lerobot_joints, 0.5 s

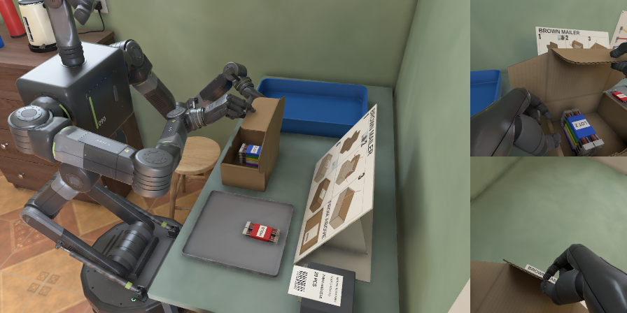R joints 83 4 -103 107 -30 -96 105, 500 133 1007, 89 26 -38, 40 0 92, 0, tips 15 40 124, 16 58 126, 7 45 63, -10 43 56, -22 42 51. L joints 22 16 19 111 56 -87 13, 497 246 888, 11 -67 -73, -99 0 -14, 15, tips 16 -26 124, 15 -68 125, 6 -44 74, -10 -40 66, -21 -39 60. Torso joints 237. Base. Camera 770 -780 1617, -26 73 -63, 95 30 -5
{"right_j1.pos": 82.9, "right_j2.pos": 3.6, "right_j3.pos": -103.2, "right_j4.pos": 107.4, "right_j5.pos": -29.6, "right_j6.pos": -96.3, "right_j7.pos": 104.5, "right_grip.pos": 0, "right_thumb_x.pos": 14.9, "right_thumb_y.pos": 40.3, "right_thumb_z.pos": 123.6, "right_index_x.pos": 15.9, "right_index_y.pos": 57.6, "right_index_z.pos": 126.1, "right_middle_x.pos": 6.5, "right_middle_y.pos": 44.9, "right_middle_z.pos": 62.7, "right_ring_x.pos": -9.9, "right_ring_y.pos": 42.7, "right_ring_z.pos": 55.6, "right_little_x.pos": -21.8, "right_little_y.pos": 41.7, "right_little_z.pos": 51.2, "left_j1.pos": 22.2, "left_j2.pos": 16.0, "left_j3.pos": 19.3, "left_j4.pos": 111.0, "left_j5.pos": 56.0, "left_j6.pos": -87.3, "left_j7.pos": 13.4, "left_grip.pos": 16, "left_thumb_x.pos": 15.8, "left_thumb_y.pos": -25.7, "left_thumb_z.pos": 124.5, "left_index_x.pos": 15.2, "left_index_y.pos": -67.8, "left_index_z.pos": 125.5, "left_middle_x.pos": 6.3, "left_middle_y.pos": -43.5, "left_middle_z.pos": 74.2, "left_ring_x.pos": -9.9, "left_ring_y.pos": -40.4, "left_ring_z.pos": 65.9, "left_little_x.pos": -21.4, "left_little_y.pos": -39.3, "left_little_z.pos": 59.8, "t1.pos": 237.1, "forward.pos": 0.0, "left.pos": 0.0, "turn_left.pos": 0.0}

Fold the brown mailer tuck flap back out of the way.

{"right_j1.pos": 76.4, "right_j2.pos": 3.5, "right_j3.pos": -105.4, "right_j4.pos": 101.2, "right_j5.pos": -37.4, "right_j6.pos": -93.5, "right_j7.pos": 106.8, "right_grip.pos": 19, "right_thumb_x.pos": 15.1, "right_thumb_y.pos": 22.5, "right_thumb_z.pos": 124.5, "right_index_x.pos": 14.6, "right_index_y.pos": 71.3, "right_index_z.pos": 124.8, "right_middle_x.pos": 6.5, "right_middle_y.pos": 43.7, "right_middle_z.pos": 69.0, "right_ring_x.pos": -9.9, "right_ring_y.pos": 41.0, "right_ring_z.pos": 61.4, "right_little_x.pos": -21.3, "right_little_y.pos": 39.5, "right_little_z.pos": 55.9, "left_j1.pos": 21.7, "left_j2.pos": 15.7, "left_j3.pos": 19.2, "left_j4.pos": 110.7, "left_j5.pos": 55.8, "left_j6.pos": -86.9, "left_j7.pos": 12.6, "left_grip.pos": 23, "left_thumb_x.pos": 8.8, "left_thumb_y.pos": -18.8, "left_thumb_z.pos": 124.5, "left_index_x.pos": 14.4, "left_index_y.pos": -67.9, "left_index_z.pos": 125.7, "left_middle_x.pos": 6.2, "left_middle_y.pos": -43.5, "left_middle_z.pos": 74.0, "left_ring_x.pos": -9.9, "left_ring_y.pos": -40.4, "left_ring_z.pos": 65.9, "left_little_x.pos": -21.1, "left_little_y.pos": -39.3, "left_little_z.pos": 59.9, "t1.pos": 237.8, "forward.pos": 0.0, "left.pos": 0.0, "turn_left.pos": 0.0}
